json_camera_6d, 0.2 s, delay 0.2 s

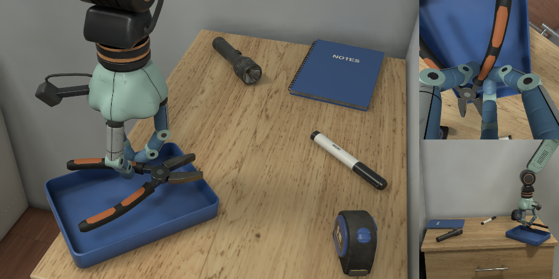R -99 25 678, -2 78 63, 27 -60 75, 6, tips 0 -21 146, 5 3 145, -5 4 146. Camera 516, 2 -79 -62
{"arm": {"position": [-0.099, 0.025, 0.678], "rotation": [-0.962, -0.186, 0.201, 0.273, -0.597, 0.754], "gripper": 0.006, "thumb": [0.000, -0.021, 0.146], "index": [0.005, 0.003, 0.145], "middle": [-0.005, 0.004, 0.146]}}

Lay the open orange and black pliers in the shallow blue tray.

{"arm": {"position": [-0.099, 0.032, 0.685], "rotation": [-0.958, -0.195, 0.209, 0.285, -0.607, 0.742], "gripper": 0.015, "thumb": [0.000, 0.002, 0.135], "index": [-0.017, -0.013, 0.127], "middle": [0.020, -0.012, 0.124]}}
